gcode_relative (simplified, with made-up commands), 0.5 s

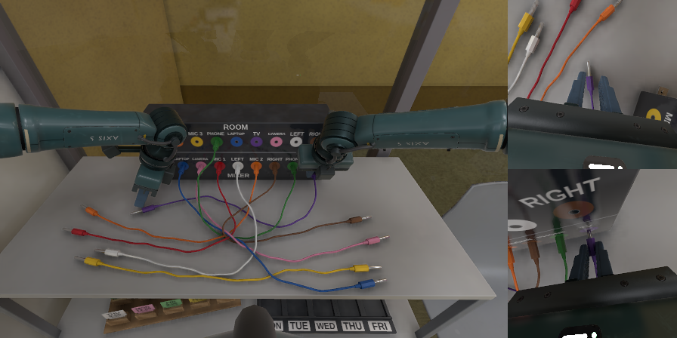R 578 -152 862, 48 -1 -88, 0 -100 1, 13. L 504 265 851, -5 48 -88, 99 10 -1, 23. Base. Head 0 41. Camera 112 0 1281, 75 0 -66, 0 -100 0

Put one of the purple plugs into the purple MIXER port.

T1 G91 G1 X21.9 Y0.3 Z0.4 A0.0 B0.0 C0.0 S0.0
M100 (base) -0.4 0.0 0.0
